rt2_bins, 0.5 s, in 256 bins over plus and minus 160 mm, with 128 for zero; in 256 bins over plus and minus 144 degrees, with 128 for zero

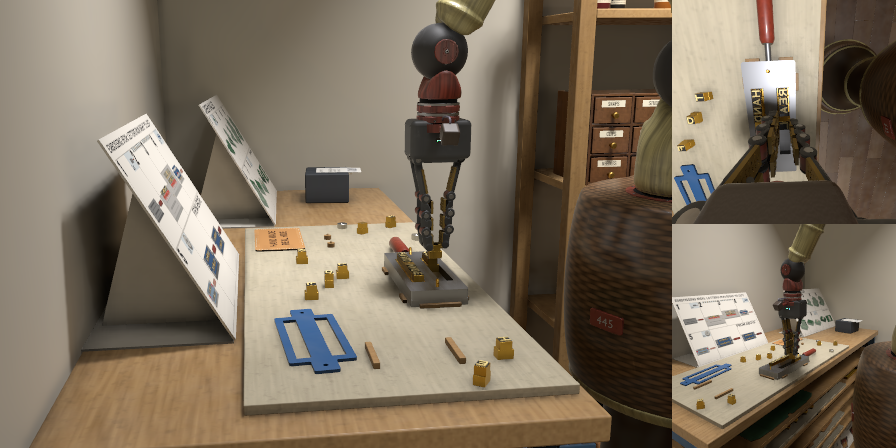R 411 -161 927, 0 0 -100, -92 39 0, 14. Base. Camera 1088 714 1197, -48 -85 -22, -87 50 -1

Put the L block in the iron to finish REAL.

0 128 127 120 128 128 128 236 128 128 128
